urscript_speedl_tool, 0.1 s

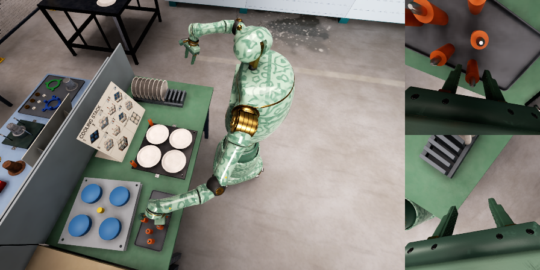R -110 907 1111, -26 96 -6, -61 -11 79, 63. L -224 1087 123, 0 100 0, -4 0 100, 43. Base. Camera 1127, -2 87 49, 100 2 0

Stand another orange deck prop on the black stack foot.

speedl(in_tool([0.000, 0.000, 0.000, 0.00, 0.00, 0.00]), a=5) # right
rq_move(109) # right
speedl(in_tool([0.003, 0.001, -0.003, 0.00, 0.00, 0.00]), a=5) # left
rq_move(255) # left
set_base([0.000, 0.000, 0.00])
